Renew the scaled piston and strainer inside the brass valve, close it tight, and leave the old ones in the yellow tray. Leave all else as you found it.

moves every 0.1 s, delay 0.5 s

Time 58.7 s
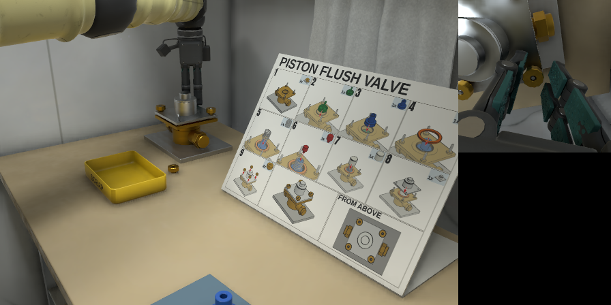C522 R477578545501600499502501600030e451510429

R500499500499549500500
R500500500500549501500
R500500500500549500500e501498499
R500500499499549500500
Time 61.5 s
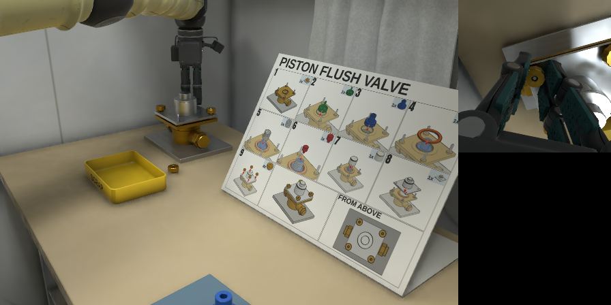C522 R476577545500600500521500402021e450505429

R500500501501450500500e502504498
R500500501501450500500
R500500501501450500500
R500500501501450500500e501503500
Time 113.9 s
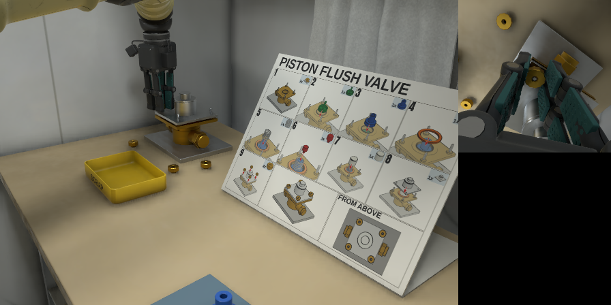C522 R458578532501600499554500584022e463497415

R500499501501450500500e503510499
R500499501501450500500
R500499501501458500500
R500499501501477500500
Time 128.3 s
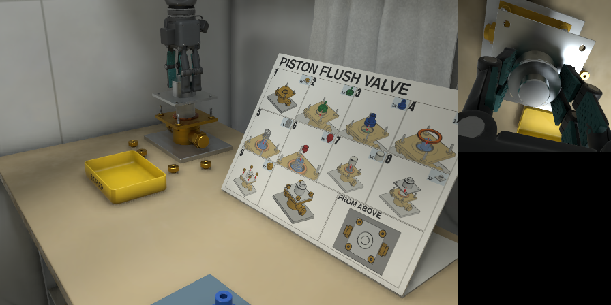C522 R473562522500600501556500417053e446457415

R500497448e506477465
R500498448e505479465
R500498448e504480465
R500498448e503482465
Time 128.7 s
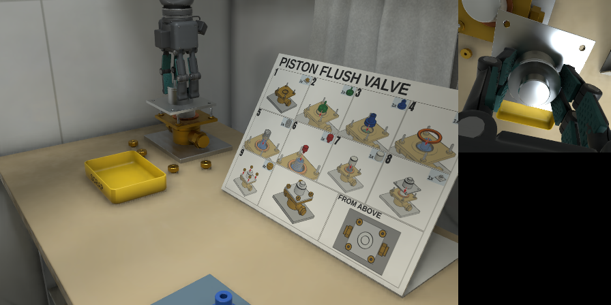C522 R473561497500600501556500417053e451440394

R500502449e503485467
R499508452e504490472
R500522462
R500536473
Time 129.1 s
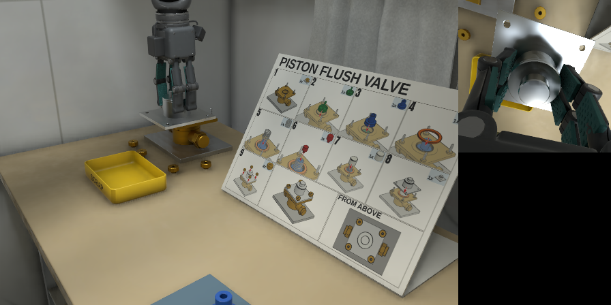C522 R473561476501600501556500417053e453432382

R500545486
R500547495e510524525
R499542499e509524524
R499534500e506520521
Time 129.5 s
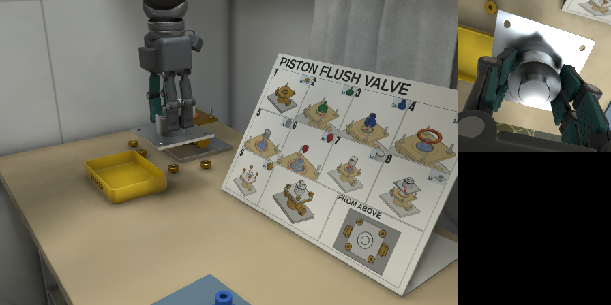C522 R473565452501600501556500417053e455425367

R499525500e504515516
R499517500
R499507500
hold
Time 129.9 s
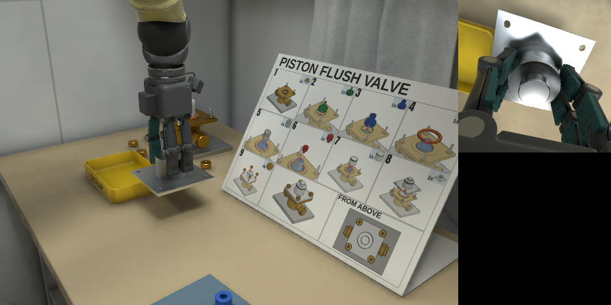C522 R473583446500600500556500417053e458432373

hold
hold
R500500500500500500514
hold
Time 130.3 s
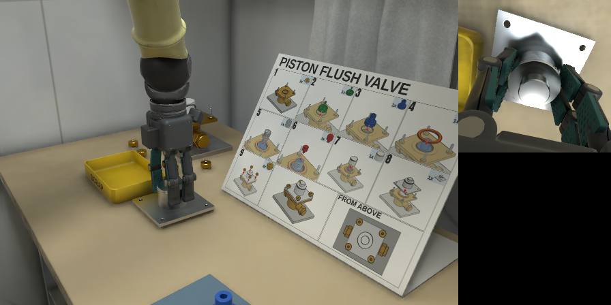C522 R473596446500600500556500417053e460439380

hold
hold
hold
hold
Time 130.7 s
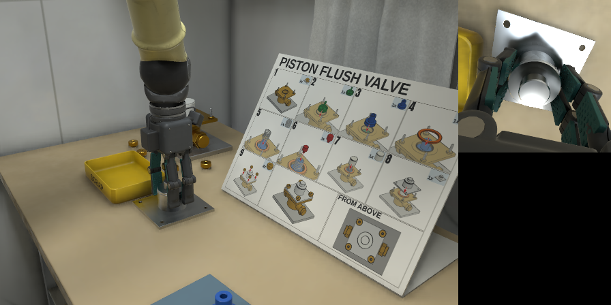C522 R473596446500600500556500417053e460439381

R500490500
R500479501
R499474500
R499473500
R500467503e496485481
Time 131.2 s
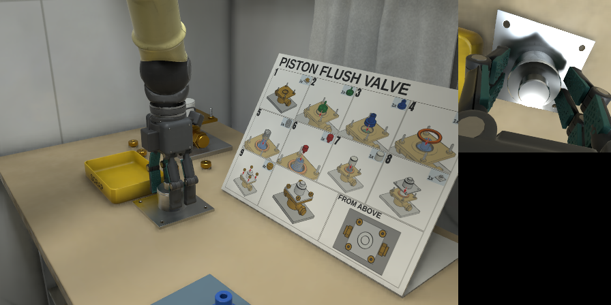C522 R473596446500600500556500417068e460439381

R501460508e495484480
R500462521e494489492
R499469535e494498507
R499483547e496508522
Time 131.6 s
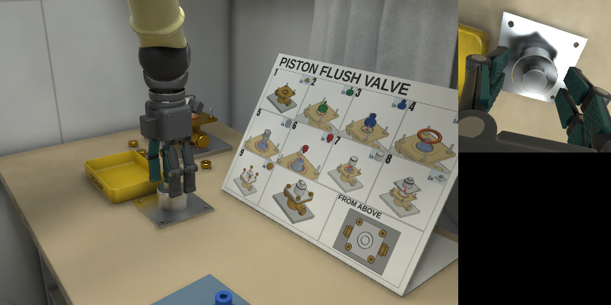C522 R473589446501600500556500417068e458435377

R500495552e498516531
R500500553e498520535
R499500553e496521535
R499500553e495522535
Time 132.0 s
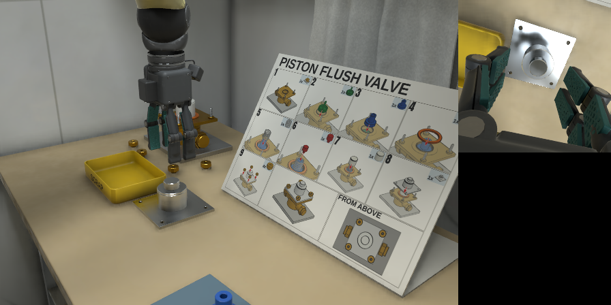C522 R473573451501600500556500417068e456428370

R499501553e495524535
R499501553e494526535
R500501553e492527535
R500500553e491529535
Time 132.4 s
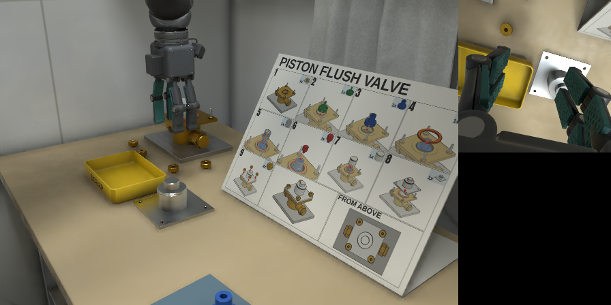C522 R473568473500600500556500417068e454434383

R499500553e490531535
R499501550e489533534
R500501545
R500501533
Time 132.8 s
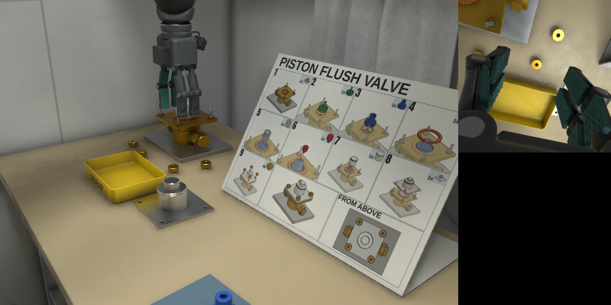C522 R473568496500600499556499417068e452445398

R500500520
R500500509
hold
hold
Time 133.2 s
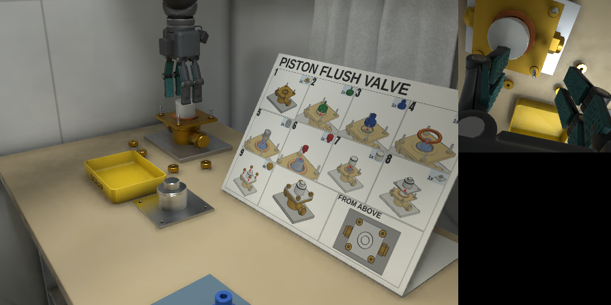C522 R473568519500600499556500417068e448459414

hold
R500501499500500500492
R500503498
R500510499
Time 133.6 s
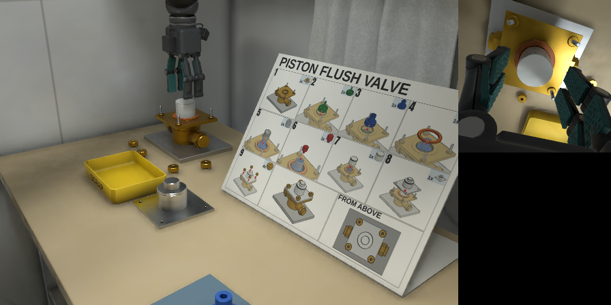C522 R473568529500600500556500417068e445467421

R500516500
R499519500
R499517500
R500509500
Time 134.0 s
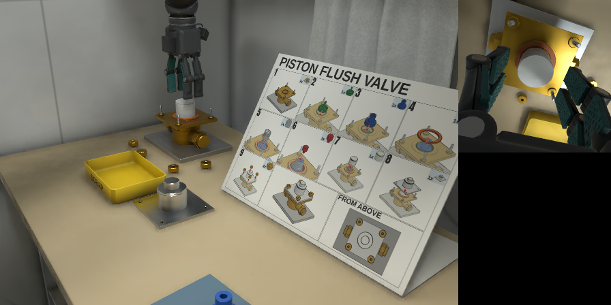C522 R473568529500600500556500417067e445467421

hold
hold
R499500499500500500476
hold
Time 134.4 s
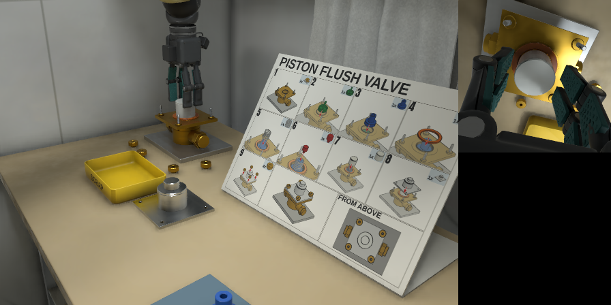C522 R473575529500600500556500417060e445470422

hold
hold
hold
hold
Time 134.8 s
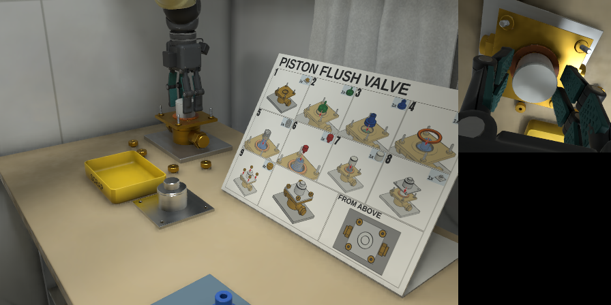C522 R473577529500600500556500417060e446471423

R500490500
R500480500
R500475500e500489495
R502477498e502490493
R513481488
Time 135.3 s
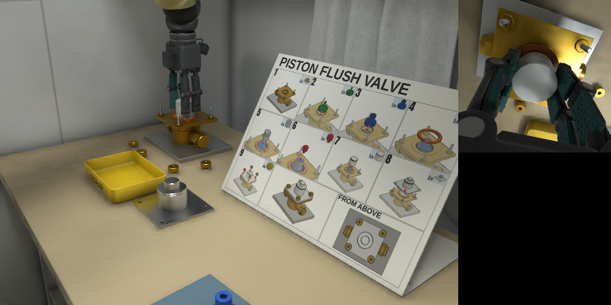C522 R473577529500600500556500417044e446471423

R524484476
R533490468
R538497464
R539502463e525494471
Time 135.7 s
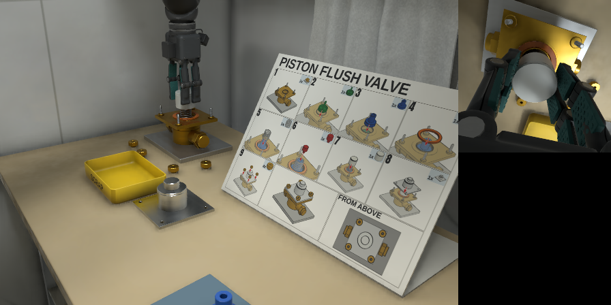C522 R473570529500600500556500417044e445467421

R537506464e524498473
R532518468e520504480
R525533476e518514489
R515546487e513522499
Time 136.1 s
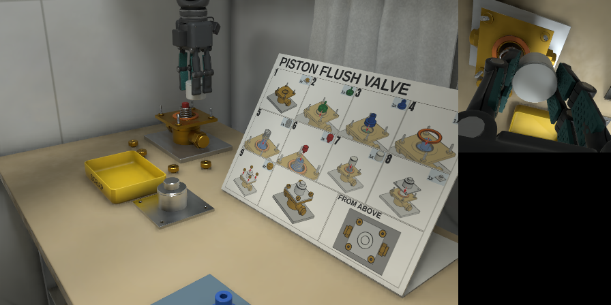C522 R484563517500600500556500417044e453460410

R506550495e508525507
R500545499e505524509
R499537500e504522508
R499528500
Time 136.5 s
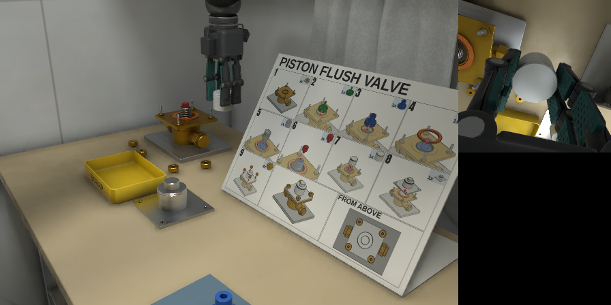C522 R498567504500600500556500417044e460460402

R500519500
R499509500
R499502500
hold
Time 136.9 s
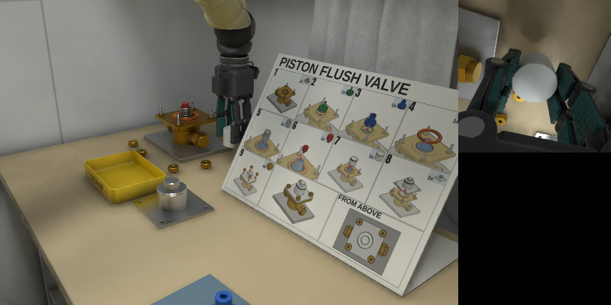C522 R503588500500600499556500417044e465471403

hold
R500500500500500500516
hold
hold
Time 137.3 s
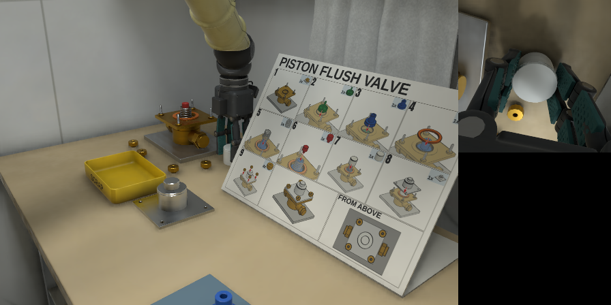C522 R503597500500600500556500417044e466476405

hold
hold
hold
R500485500
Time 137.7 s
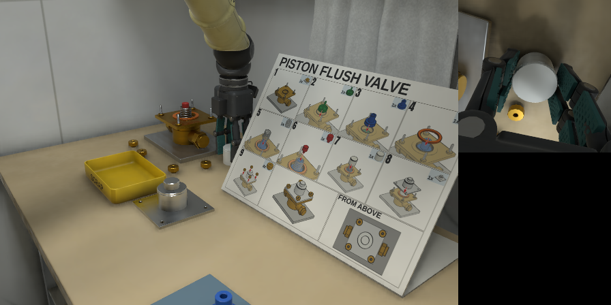C522 R502597500500600500556500417056e466476405

R500470500500500500496
R499462500
R497461502500500500492
R492461508e493480496
R484463515e490484502
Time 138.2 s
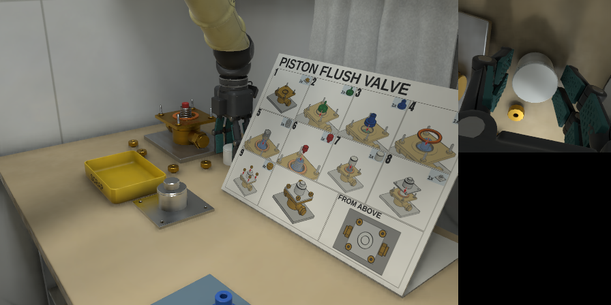C522 R502597500500600500556500417061e466476405

R476473524e484491512
R469485530500500500496e481498520
R466495533e480504524
R466499533e480508525
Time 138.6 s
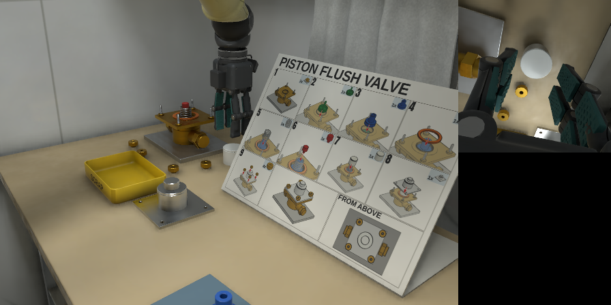C522 R502580501500600500556500417052e463467403

R466501533e480510525
R468500531500500500497e481510523
R475500524
R483500516
